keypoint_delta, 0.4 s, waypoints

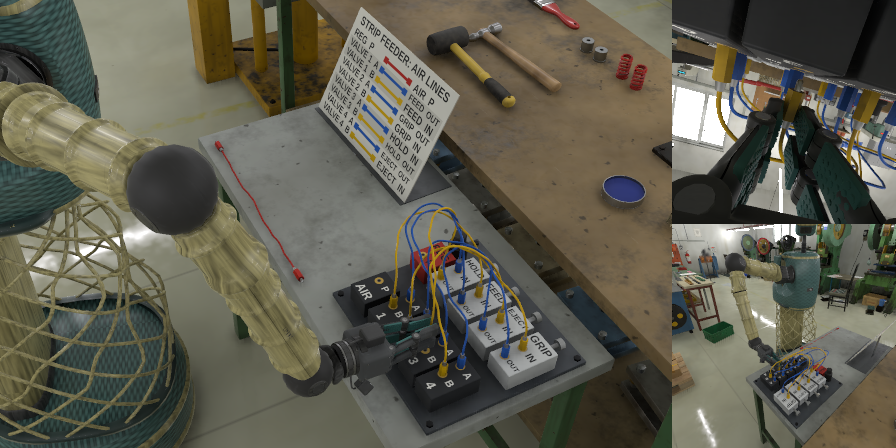R 161 1205 993, 89 10 45, -45 0 89, 13. Base. Camera 2052, 0 69 73, 100 0 0

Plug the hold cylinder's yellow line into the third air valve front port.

R498519499496484513508485489 B500500500
